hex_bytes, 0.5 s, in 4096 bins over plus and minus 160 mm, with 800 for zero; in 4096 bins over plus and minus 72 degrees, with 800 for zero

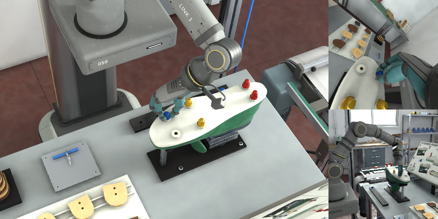R 56 1031 726, 0 100 0, -100 0 -6, 9, tips 12 27 105, 21 47 106, 5 51 106. Base. Camera 1223, 4 81 58, 100 -5 0

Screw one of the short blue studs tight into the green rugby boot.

7FC7F880080C808267AEE8057A68057F98A57FC80184B802800800800
